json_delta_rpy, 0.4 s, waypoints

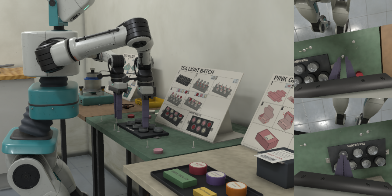R 409 -58 843, 0 0 -100, 0 100 0, 0. L 318 181 830, 0 0 -100, -26 97 0, 17. Base. Camera 146 -1644 1242, 17 97 -18, 99 -17 -1

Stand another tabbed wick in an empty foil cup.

{"right": {"position": {"x": 0.0, "y": 0.0, "z": 0.2}, "rotation": {"roll": 0.1, "pitch": 0.2, "yaw": 0.2}, "grip": 0.15}, "left": {"position": {"x": -0.3, "y": 0.1, "z": 0.1}, "rotation": {"roll": 0.1, "pitch": -0.3, "yaw": 0.0}, "grip": 0.00}, "base": {"forward": -0.3, "left": 0.0, "turn_left": 0.0}}
